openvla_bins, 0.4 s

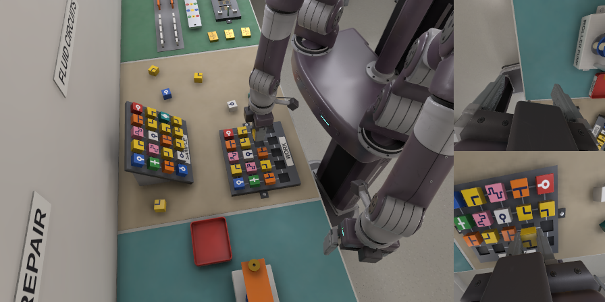R 97 -58 985, 1 54 84, -19 -83 53, 29. L 270 213 690, 2 53 85, -100 -7 7, 94. Base. Camera 868, -2 -54 -84

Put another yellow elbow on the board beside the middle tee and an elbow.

131 131 130 128 130 129 0 128 128 128 128 128 128 255 128 128 128
